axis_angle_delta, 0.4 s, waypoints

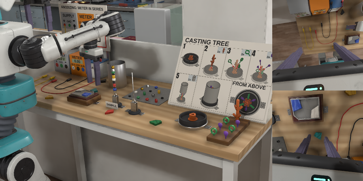R 454 -133 52, -1 0 -100, 22 98 0, 54. L 415 148 299, 0 0 -100, 0 -100 0, 128. Base. Camera -844 -1363 658, 75 57 -35, 58 -81 -6

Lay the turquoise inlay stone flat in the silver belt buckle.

right position: 0.1 0.0 -0.9; rotation: 0.19 -0.93 0.31 0.2
left position: 0.0 0.0 0.0
